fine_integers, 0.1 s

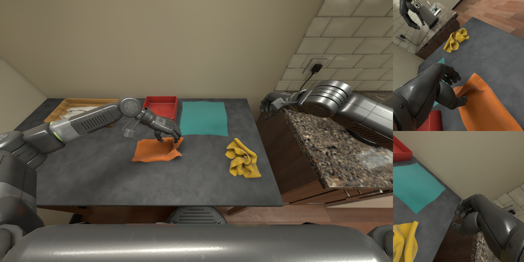R 455 -288 203, 14 2 -99, 98 13 14, 22, tips 15 29 124, 21 65 125, 4 65 125, -13 65 122, -28 67 109. L 397 127 87, 0 0 -100, 0 100 0, 46, tips 15 -16 124, 21 -77 126, 4 -78 125, -12 -78 122, -28 -80 109. Base. Head 0 53. Camera 68 -1 593, 60 0 -80, 0 -100 0
45538,-28806,20262,20088,22879,1615,2157,1478,2860,12430,2144,6520,12495,405,6514,12532,-1266,6503,12185,-2760,6734,10891,39667,12741,8744,-8,-31387,48,4620,1509,-1625,12438,2063,-7695,12569,410,-7794,12512,-1246,-7803,12183,-2763,-8002,10926,0,0,0,5,9182

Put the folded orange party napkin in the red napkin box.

45537,-28790,20264,20094,22885,1607,2166,1464,2870,12429,2096,6593,12548,407,6509,12535,-1266,6463,12194,-2752,6739,10889,39747,14778,8659,1,-31388,44,4422,1512,-1626,12454,2063,-7607,12569,410,-7592,12512,-1247,-7714,12182,-2751,-7983,10921,7,-1,0,5,9173
